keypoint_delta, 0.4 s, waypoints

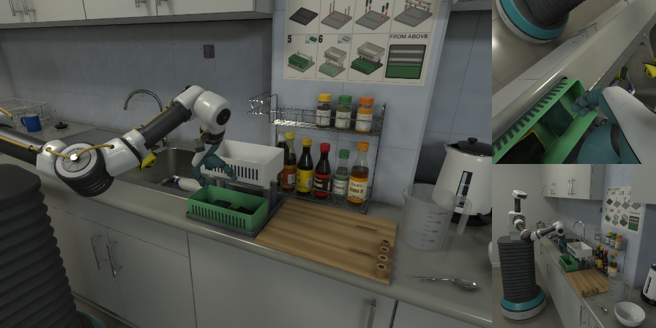R -82 381 802, 47 87 17, -85 39 36, 82, tips 15 -1 125, 23 95 125, 6 96 125, -10 40 66, -21 40 59. Base. Camera 1376, 0 38 92, 100 1 0

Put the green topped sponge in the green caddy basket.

R422499559460535483461505478t500504500i500497500m500496500r500500499l501499500 B500500500
